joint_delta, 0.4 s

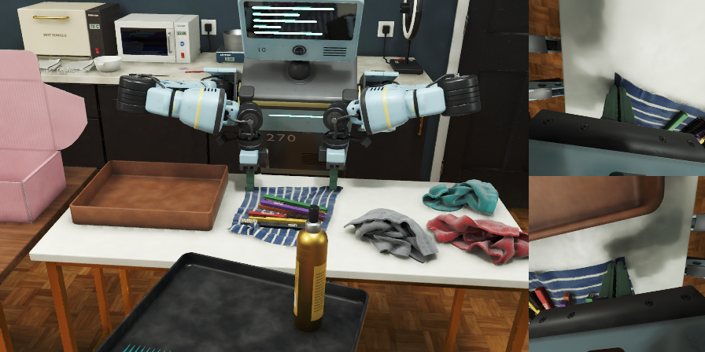R joints 143 37 -102 137 98 -79 7, 348 -123 814, 1 1 -100, -100 -3 -1, 2. L joints 149 33 -105 140 101 -74 13, 323 112 818, 0 0 -100, 100 -2 0, 2. Torso joints 261. Base. Camera 1674 38 1477, -90 -8 -43, -9 100 1

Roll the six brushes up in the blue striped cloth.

R504502507533502501540503 L501504500504500499500502 B500500500
